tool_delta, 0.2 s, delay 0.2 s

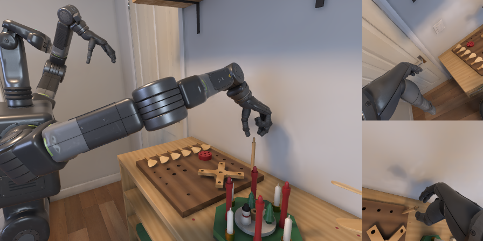R 245 251 702, 0 100 -1, 98 0 20, 32, tips 15 23 125, 23 70 126, 6 71 126, -10 40 66, -21 39 59. L -377 -15 1045, 0 100 0, -86 0 -52, 96, tips 15 12 123, 21 -106 124, 4 -106 125, -13 -107 122, -28 -104 102. Base. Camera 437, -1 27 96, 100 4 0

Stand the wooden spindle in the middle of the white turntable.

R499500530500501499501t500500500r500500500l500500500 L500500500 B500500500
